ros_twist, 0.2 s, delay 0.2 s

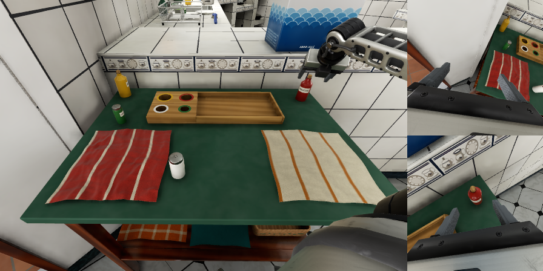R 450 -698 889, 41 -49 -77, -77 -64 0, 77. L 474 275 989, 72 -26 -64, -35 -94 0, 110. Base. Head -30 42. Camera 112 -42 1158, 64 -37 -67, -50 -87 0

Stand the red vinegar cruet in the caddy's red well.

right_twist: {linear: {x: 0.052, y: -0.066, z: -0.089}, angular: {x: 0.00, y: 0.00, z: 0.00}}
right_gripper: {position: 0.077}
left_twist: {linear: {x: 0.000, y: 0.000, z: 0.000}, angular: {x: 0.00, y: 0.00, z: 0.00}}
left_gripper: {position: 0.110}
cmd_vel: {linear: {x: 0.000, y: 0.000}, angular: {z: 0.00}}
head: {pan: 0.00, tilt: 0.00}
